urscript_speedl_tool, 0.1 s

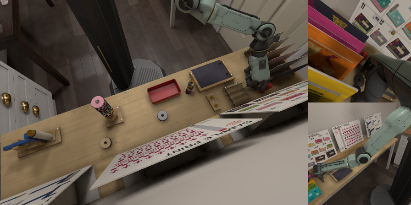R 477 737 392, 0 100 0, 21 0 -98, 31, tips 22 22 131, 21 91 132, 8 52 90, -13 48 80. Base. Camera 740, -4 93 36, 100 4 0

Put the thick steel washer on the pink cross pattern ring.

speedl(in_tool([0.004, 0.001, 0.008, 0.00, 0.00, 0.00]), a=5)
rq_move(187)
set_thumb([0.000, 0.000, 0.000])
set_index([0.000, 0.000, 0.000])
set_middle([0.000, 0.000, 0.000])
set_ring([0.000, 0.000, 0.000])
set_base([0.000, 0.000, 0.00])
